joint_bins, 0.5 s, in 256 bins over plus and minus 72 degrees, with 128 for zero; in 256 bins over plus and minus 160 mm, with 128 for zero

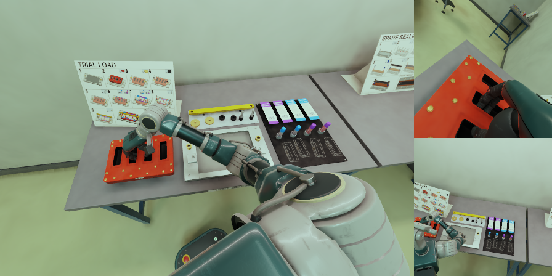R joints 32 17 -38 95 51 -76 -27, 515 41 956, 0 0 -100, 36 93 0, 27, tips 15 27 124, 24 69 125, 6 69 125, -10 42 56, -22 42 51. Torso joints 831. Base. Head -30 56. Camera 117 -36 1540, 48 -28 -83, -50 -87 0

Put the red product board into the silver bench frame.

116 154 143 149 146 123 123 32 128 128 128 128 128 128 128 128 128 128 129 127 128 128 128 128 128 128 128 128 128
